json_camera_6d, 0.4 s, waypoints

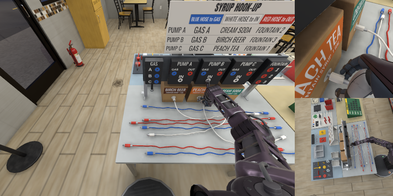R 369 20 783, -38 19 90, 90 29 32, 25, tips 10 23 103, 19 65 106, 6 57 105, -9 35 49, -19 35 44. Base. Head -9 49. Camera 661, 0 -66 -75
{"arm": {"position": [0.369, 0.020, 0.783], "rotation": [0.199, -0.938, 0.286, 0.902, 0.289, 0.320], "gripper": 0.025, "thumb": [0.010, 0.023, 0.103], "index": [0.019, 0.065, 0.106], "middle": [0.006, 0.057, 0.105], "ring": [-0.009, 0.035, 0.049], "little": [-0.019, 0.035, 0.044]}, "base": [0.000, 0.000, 0.000], "head": [-0.152, 0.848]}

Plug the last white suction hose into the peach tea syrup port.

{"arm": {"position": [0.369, 0.019, 0.783], "rotation": [0.199, -0.938, 0.283, 0.902, 0.288, 0.321], "gripper": 0.029, "thumb": [0.012, 0.018, 0.104], "index": [0.019, 0.059, 0.106], "middle": [0.006, 0.061, 0.106], "ring": [-0.009, 0.034, 0.054], "little": [-0.017, 0.032, 0.049]}, "base": [0.000, 0.000, 0.000], "head": [-0.152, 0.847]}
